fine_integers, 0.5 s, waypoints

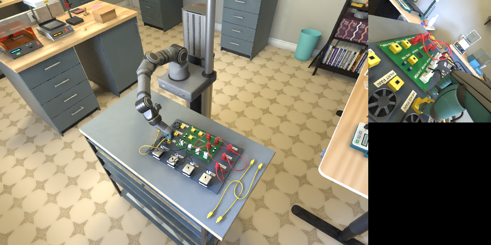R 537 327 896, 0 5 -100, -3 100 5, 0, tips 13 31 104, 14 48 105, 5 38 52. Base. Camera 1007 849 1758, -51 -45 -73, -62 78 -5
53701,32737,89596,447,-31364,-767,0,1263,3068,10377,1355,4795,10503,505,3828,5231,0,0,0

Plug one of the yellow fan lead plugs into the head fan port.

53701,32737,89596,420,-31374,-701,0,1683,5916,8927,1934,1927,8868,503,3827,5217,-3,-37,2
